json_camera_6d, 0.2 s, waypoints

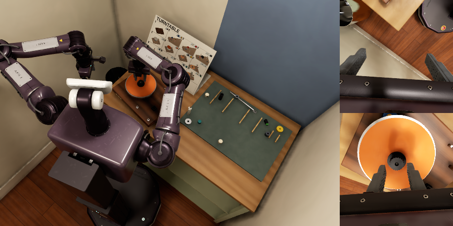R -161 -189 1391, -6 47 88, 99 12 1, 38. L -412 -183 1322, -6 47 88, -4 88 -47, 110. Base. Camera 1293, 6 -47 -88
{"right": {"position": [-0.161, -0.189, 1.391], "rotation": [0.099, -0.877, 0.470, 0.993, 0.116, 0.007], "gripper": 0.038}, "left": {"position": [-0.412, -0.183, 1.322], "rotation": [0.998, 0.060, 0.033, -0.037, 0.882, -0.469], "gripper": 0.110}, "base": [0.000, 0.000, 0.000]}

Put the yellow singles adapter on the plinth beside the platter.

{"right": {"position": [-0.161, -0.187, 1.389], "rotation": [0.097, -0.878, 0.468, 0.994, 0.110, 0.002], "gripper": 0.038}, "left": {"position": [-0.411, -0.181, 1.319], "rotation": [0.998, 0.060, 0.033, -0.037, 0.882, -0.469], "gripper": 0.110}, "base": [-0.033, -0.099, 0.214]}
